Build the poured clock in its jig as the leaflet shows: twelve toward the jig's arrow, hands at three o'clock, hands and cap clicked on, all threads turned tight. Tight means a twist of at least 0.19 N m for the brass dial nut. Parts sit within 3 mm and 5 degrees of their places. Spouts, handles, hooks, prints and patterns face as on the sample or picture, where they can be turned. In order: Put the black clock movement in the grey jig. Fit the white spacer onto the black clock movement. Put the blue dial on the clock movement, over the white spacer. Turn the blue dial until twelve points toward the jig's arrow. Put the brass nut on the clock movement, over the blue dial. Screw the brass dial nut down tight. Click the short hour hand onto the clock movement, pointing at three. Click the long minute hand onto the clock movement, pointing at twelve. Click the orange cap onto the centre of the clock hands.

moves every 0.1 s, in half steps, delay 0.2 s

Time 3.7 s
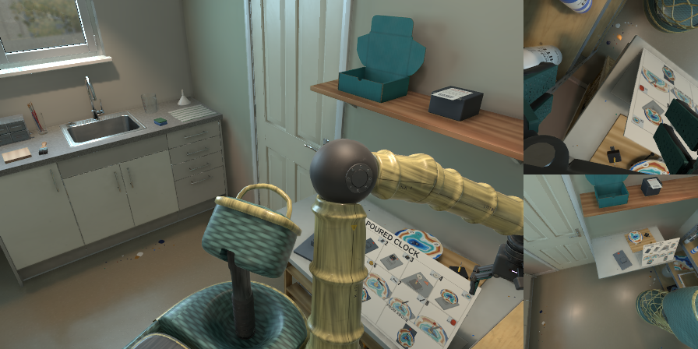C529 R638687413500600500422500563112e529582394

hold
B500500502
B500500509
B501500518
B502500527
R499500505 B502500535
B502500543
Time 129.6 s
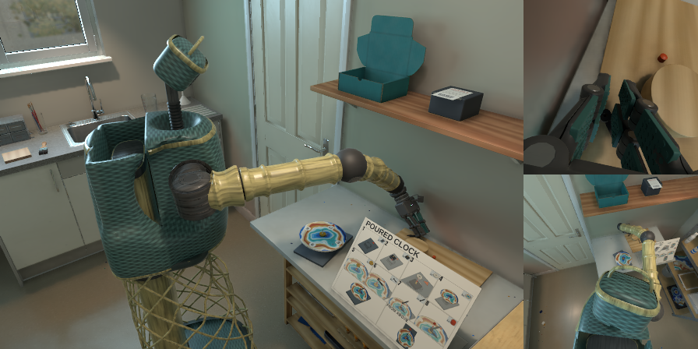C529 R660757568543570443420500440014e565651528

R464408494504466512500e501388420
R440416491506448518500e493374392
R418430489508436520500e485382372
R398452489508430522500e479404364
R388474491508424520500e475426364
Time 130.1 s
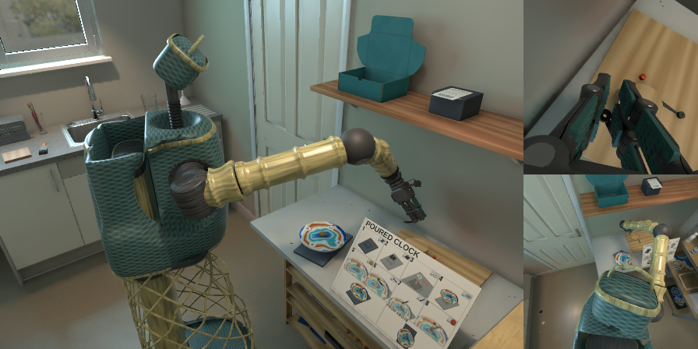C529 R650734567552576460443495418014e565625512

R386490493506420518500e473448370
R384502493506418514500e473468376
R382506493504416512500e471478382
R382508491504414508500e469484392
R382512491506414506500e469490402
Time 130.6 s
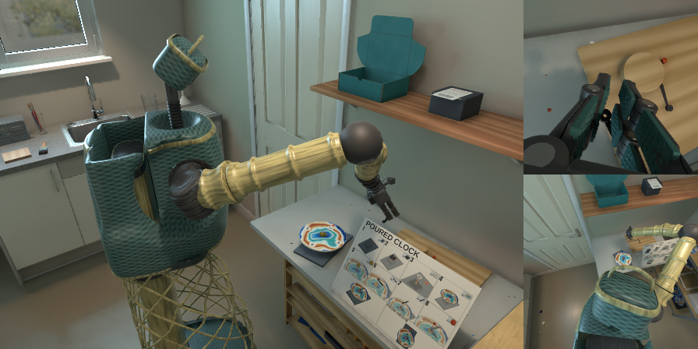C529 R623730565553585500505496400014e558607477

R382512493508416504500e469494412
R382510493512418502500
R382510489516422498500
R382506489518426496500
R380504487522426494500
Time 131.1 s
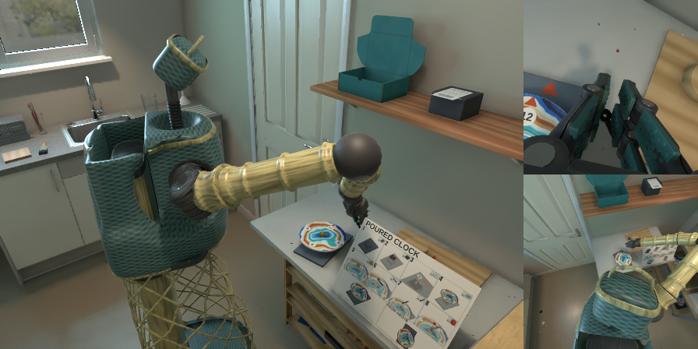C529 R588732562531584544579503439014e550604452

R384502487524428490500
R398502485520440490500
R414502483516454492500
R442504489510474496500
R466508496504488498500
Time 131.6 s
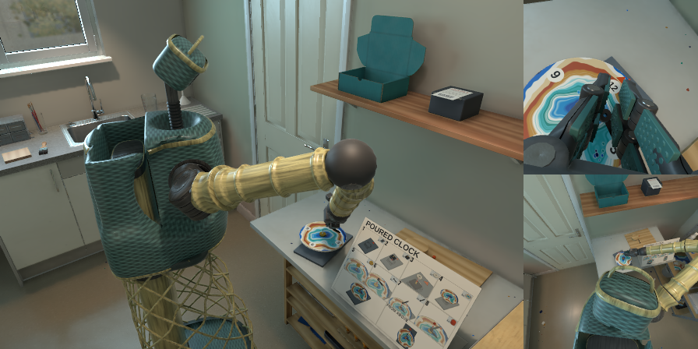C529 R558733559502572570600502496014e543602440

R484508498
hold
hold
hold
hold
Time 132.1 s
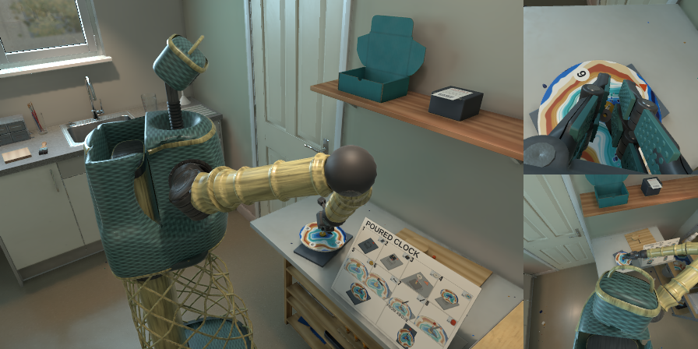C529 R551734558496569572600500505014e543605436

R502500506
R502500510
R502502512
R502502512
R502500512
R502502510
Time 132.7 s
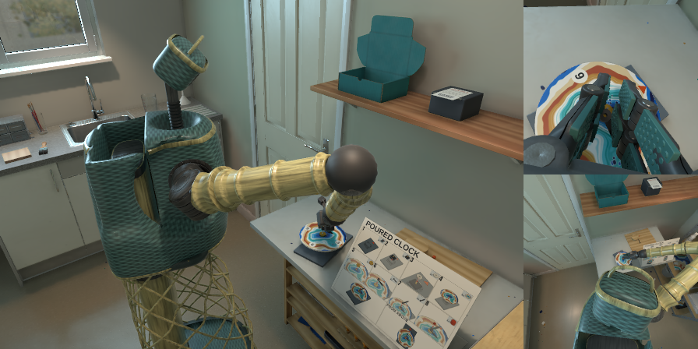C529 R552734559496569572600500505014e544605437

R502504510
R502506510
R502506506
R500508504
R500510502
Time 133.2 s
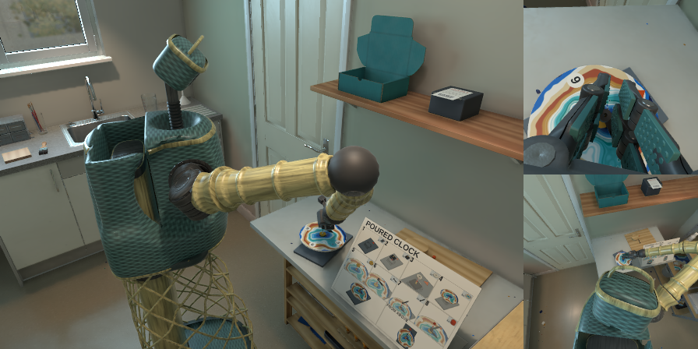C529 R552735562496569572600500505014e545607439

R500510500
R500510500
R500510502
R500512500
R500512500
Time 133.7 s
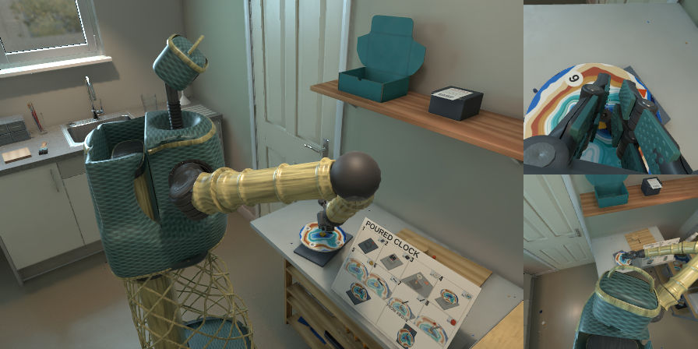C529 R553737563496569572600500505014e546610439

R500510500
R500510502
R500510502
R500510500
R500510500
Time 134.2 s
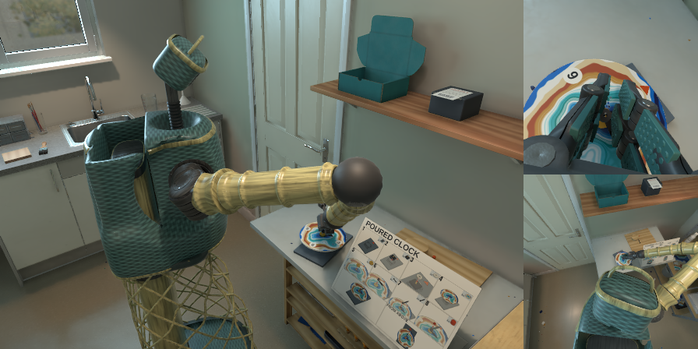C529 R553741563496569572600500505014e548614438

R500506500
hold
hold
R500502500
R500504500
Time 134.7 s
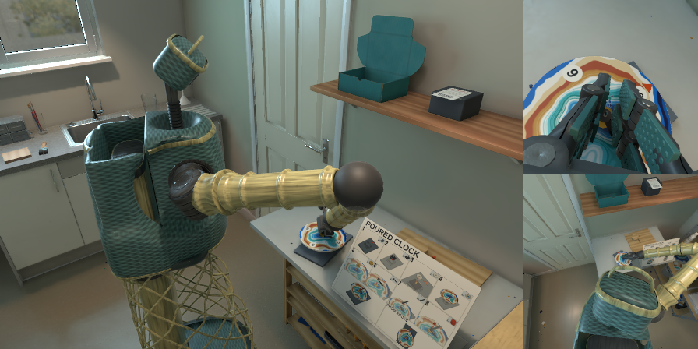C529 R552742563496569572600500505014e548616438

R500508500
R500512502
R500514502
R502518502
hold
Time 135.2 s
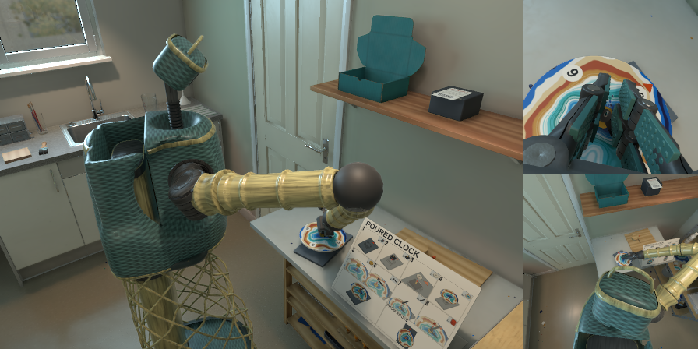C529 R552743563496569572600500505014e548617437

hold
R500510500
R500504500
R500502498
R500500498498500500510
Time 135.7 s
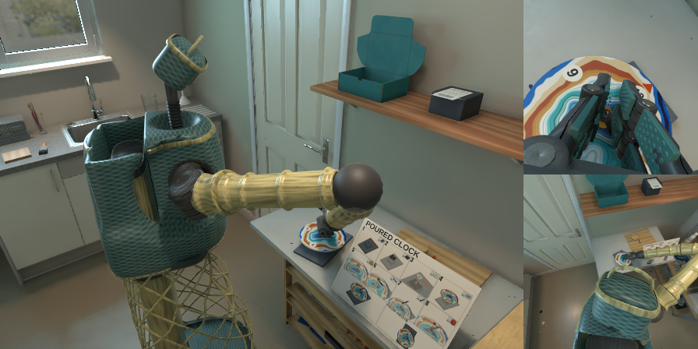C529 R552743563496569572600500505014e548617437

R500500500498500500508
hold
hold
R500498500
hold
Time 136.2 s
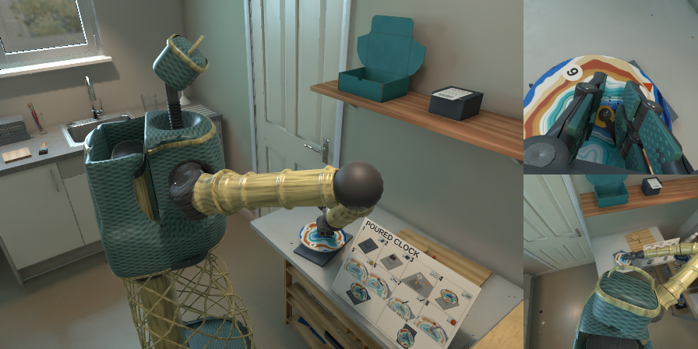C529 R552743562496570572600500505022e548616438

hold
hold
R498488502
R498472502500502500500
R502448504500506500500
R510428506496512502536
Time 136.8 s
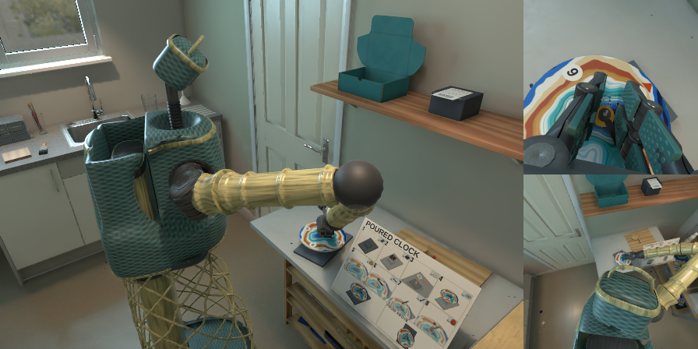C529 R553742562496570572600500505022e548614438

R536420504490530506500
R562426505484550510500
R584448497480566510500
R598474487478574510500
R604500479480578508500
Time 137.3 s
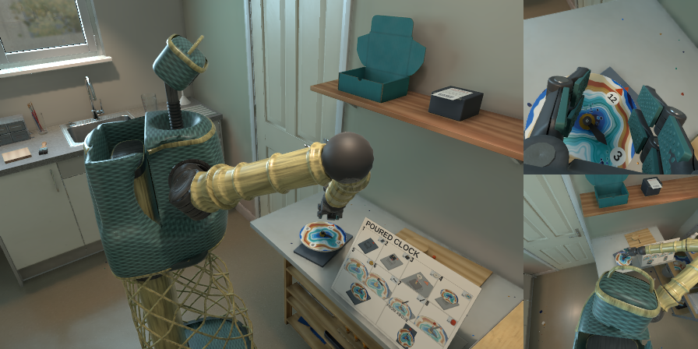C529 R560724563509574566598504482058e541596440

R606518477480580504500
R602532475482582502500
R598538473484584498500
R594544469488586496500e549540572
R592546465490588492500e549544576
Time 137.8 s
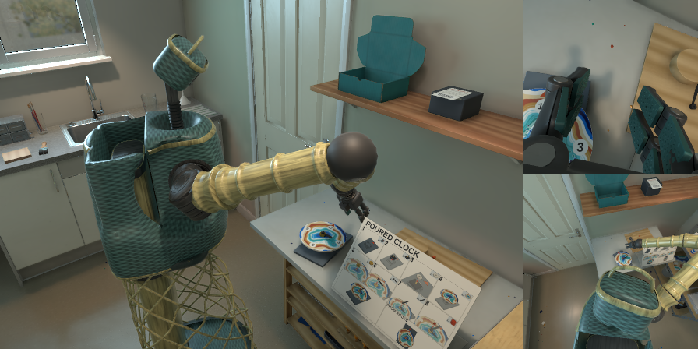C529 R585723558538585536567501426058e546601446

R592548459492588488500e547546584
R590548459492588484500e543548588
R584546455492588480500e541556592
R578546453492588478500e537560588
R564542457494586476500e533566582
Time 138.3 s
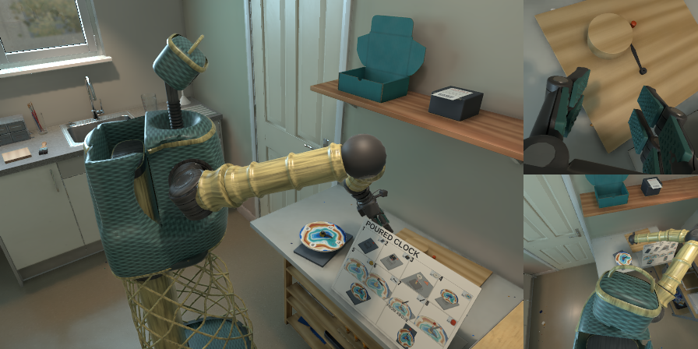C529 R613735547554583483484491402058e558612467

R548540462496580474500e525562570
R528530472498560480500e518550550
R514520484498538486500e510532530
R504508492e506518514
R500504498498504498500
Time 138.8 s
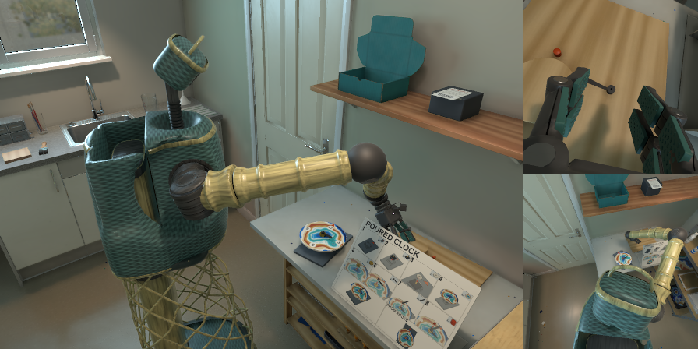C529 R628745536542571443421498439058e565627485

hold
R500500500500500500500
R500500500
hold
R500502498500500500469
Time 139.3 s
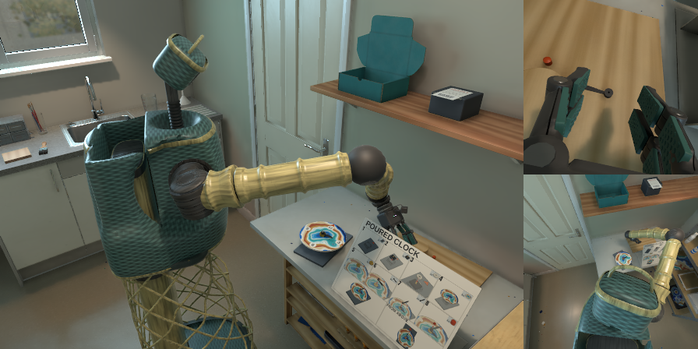C529 R629747535539569440416500445058e566629487

R504508492
R508518484
R514528474
R516534470
R516532472e502524484
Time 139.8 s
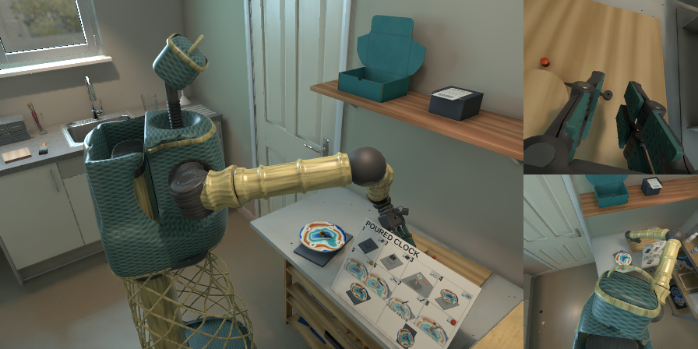C529 R630749533539569440416500445027e566630487

R514526478502498498500
R510520480
R506514486500500500500
R504510492
hold
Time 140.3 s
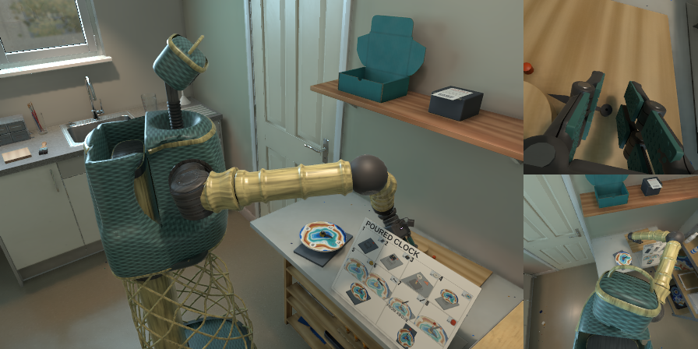C529 R634756526540570440417500445027e567635483

R500502498
R500500500500500500482
hold
hold
hold
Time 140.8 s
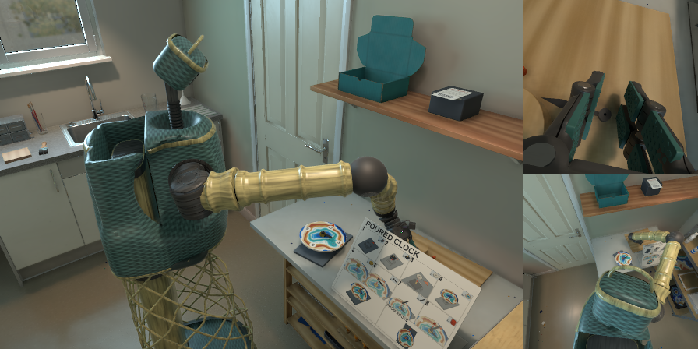C529 R635758524540570440417500445024e567636483

hold
hold
R500486500
R500468500e496482488
R496442502e492466482
R492420504e488450482
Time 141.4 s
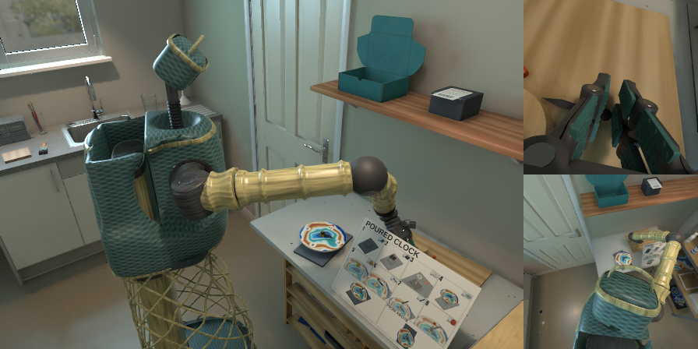C529 R635756525540569440417500445014e567635483

R476406514e484436484
R456408524e482434488
R434426533498498500500e484444496
R420448543498496500500e488456504
R410474547500492498500e492466514
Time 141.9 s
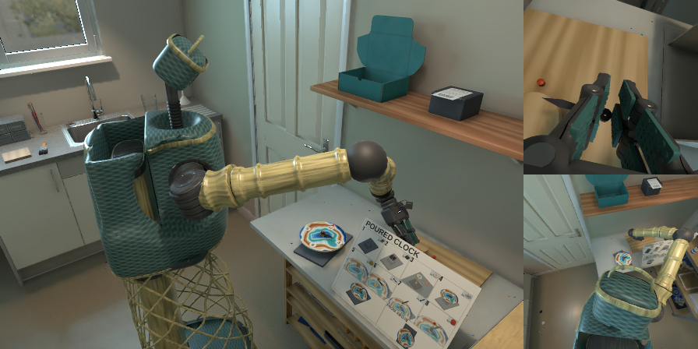C529 R630736527540570441417501444014e563621478

R404494549500486498500e494474520
R400508549498480502500e498486522
R400514549498476506500e500492524
R402518547500476504500e502494528
R400516545500478502500e502496534
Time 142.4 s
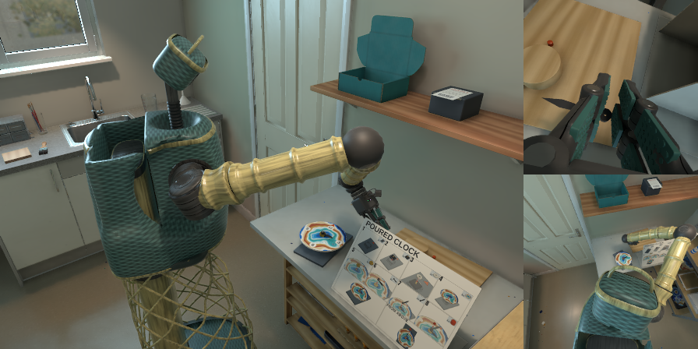C529 R605730540548569445424501435014e561612481

R398510543500484500500e502496544
R396502543500490500500e502498548
R396498541e501498554
R400498535e503504554
R414502529e503510552
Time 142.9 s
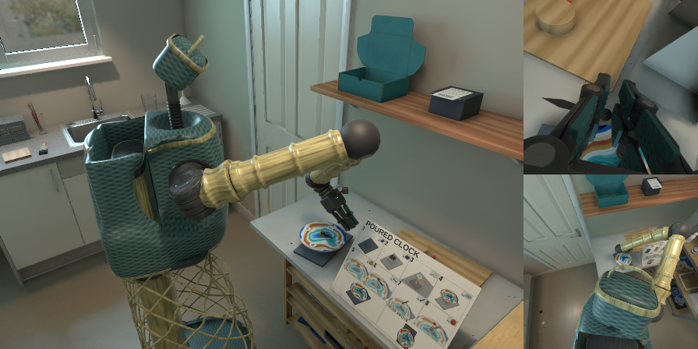C529 R575732553556569455437501422014e561610492

R430508521e504514546
R454514516e504516534
R476516508e504514520
R490510502e502510508
hold
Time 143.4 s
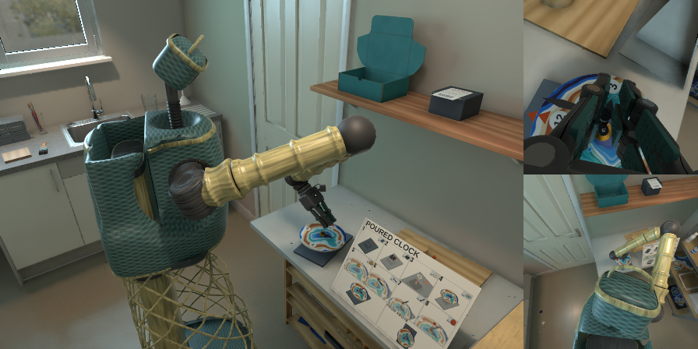C529 R556734560556569455437500422014e562613504

hold
hold
hold
R498500502
R494502502
R490502502
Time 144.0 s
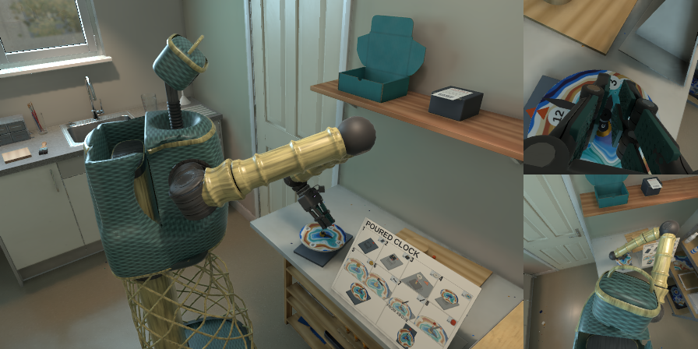C529 R556734560556570455437500423014e562614505

R490502504500498500500
R492504504
R496506502
R498508500
R500510500
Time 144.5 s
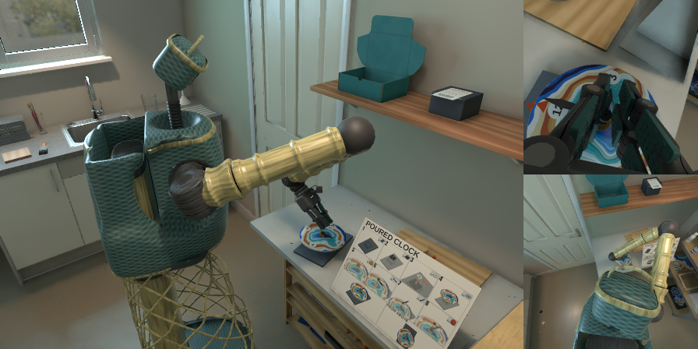C529 R554735560556570455437500422014e562614507

R500510500
R498508502
R498508502
R500510500e504512500
R500510500e504512498
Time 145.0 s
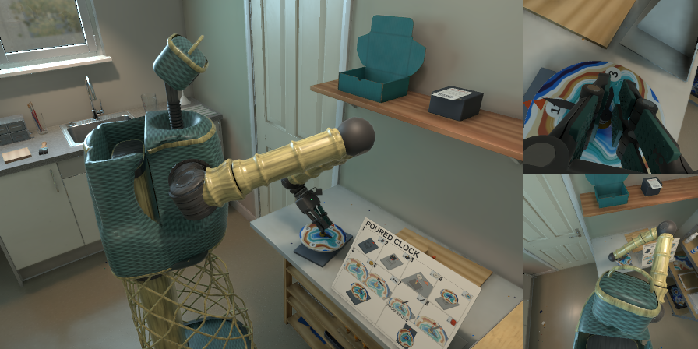C529 R553738561556570455437500422014e562616509

R500508500e502508500
hold
hold
R500502500
R500504500
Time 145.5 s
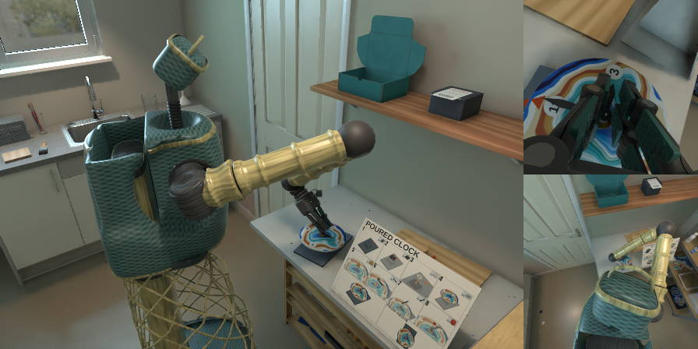C529 R553740561556570455437500422014e563618509

R500508500
R500512500
R502514500
R502518498
hold
hold
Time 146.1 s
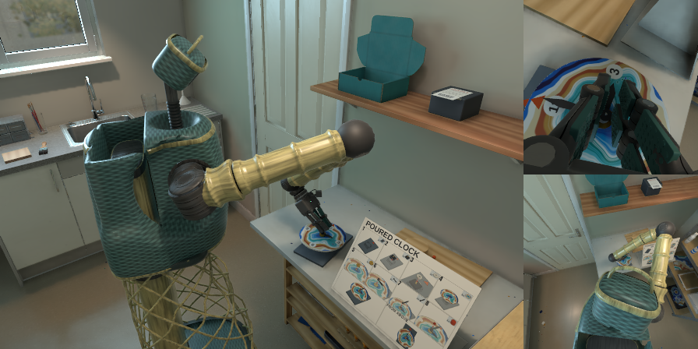C529 R553740561556569455437500422014e563618509

R502512500
R500504500
R500502500
R500500502500500500510e502506498
R498500502500500500508
hold
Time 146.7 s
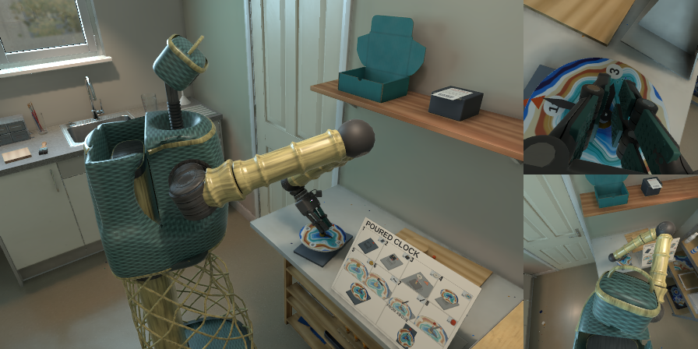C529 R553740561556569455437500422014e563618509

R500500500
hold
hold
R500486500
R502468498
R510442496e488458472
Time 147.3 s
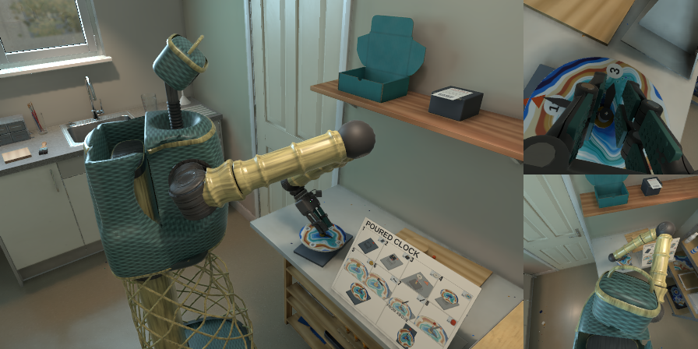C529 R553740561556570455437500422022e563618509

R522422494500500500536e482446458
R548420492e481442446
R574432491e483452438
R596460487e489474444
R606486485e496496454
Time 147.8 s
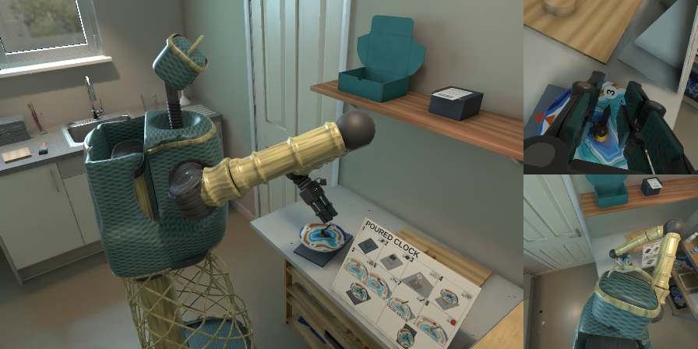C529 R559724560556570455438500422036e559606500

R608510483e504514464
R606526483e508522476
R604536483e510530484
R604540483e512534488
R604544481e514538488
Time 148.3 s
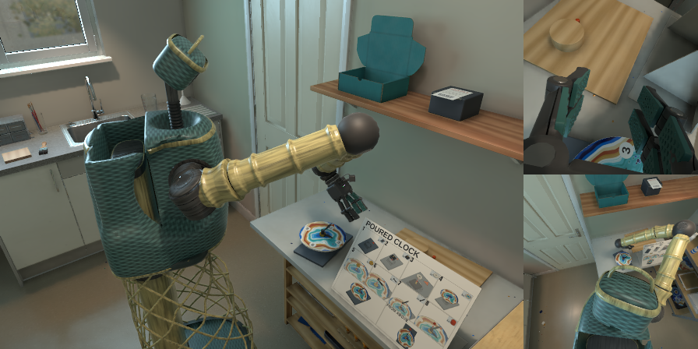C529 R587722555555570455437499422058e559605488

R602544481502498500500e514540488
R600542479504496502500e512542484
R602540479506496502500e510540484
R604536479506496504500e510540486
R604534479506496506500e510540486
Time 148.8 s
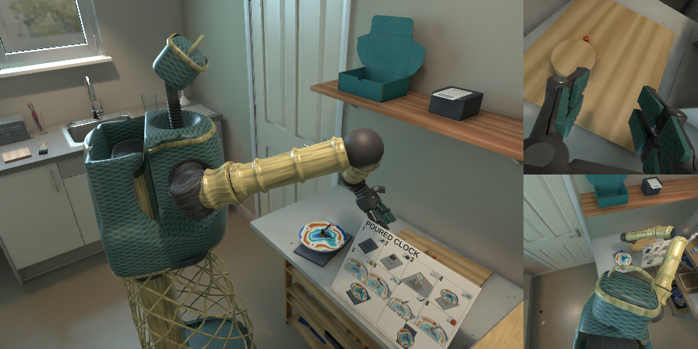C529 R613732550555571455437499422058e562615484

R604532477506496506500e510542490
R600528475506494506500e510542494
R586526477504494504500e508540494
R570524481504496504500e506536494
R544522486504496502500
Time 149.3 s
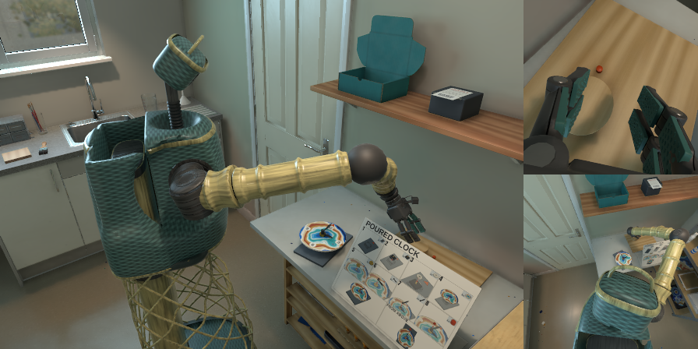C529 R641741543552576460439499421058e565626482

R524516492504496502500
R508510498
hold
hold
hold
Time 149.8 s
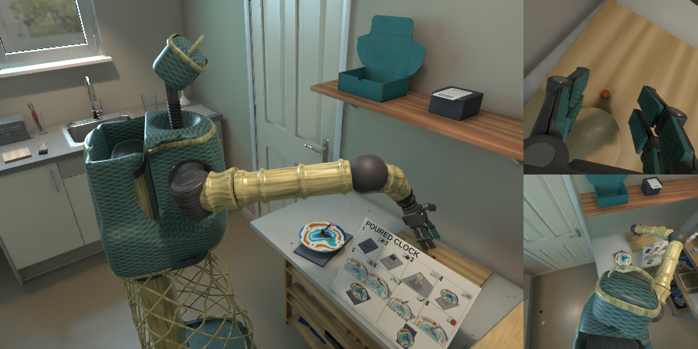C529 R655746539550579464442500418058e566633481

R502506498500500498467
R508514494
R516526490
R520534488
R520536488e506532506
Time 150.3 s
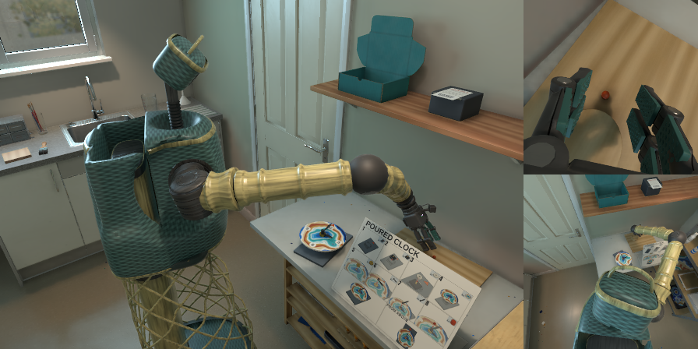C529 R656748538551579465442500418044e566633481

R520532488e504530502
R516524490e504526502
R510518492
R508510494
R504508498
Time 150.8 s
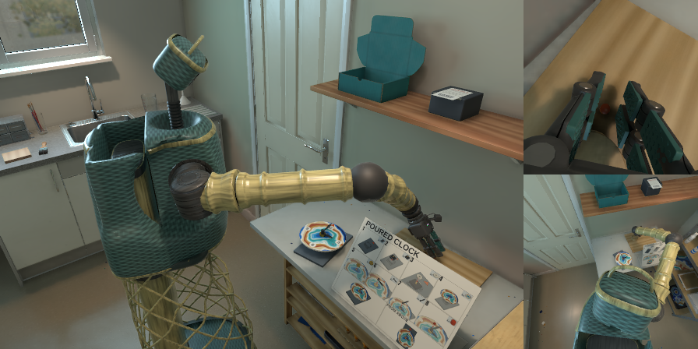C529 R662757535550579464442500418025e567641482

hold
hold
R498500500500500500483
hold
hold
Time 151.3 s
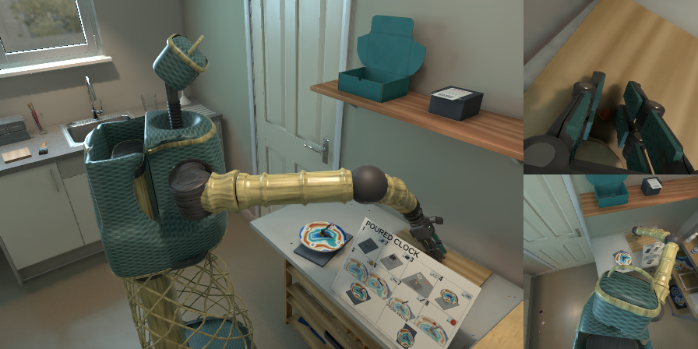C529 R663758534551579465442500418025e568642483

hold
hold
R500498500500500500496
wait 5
R500486502
R498468502
R492442504e494462486
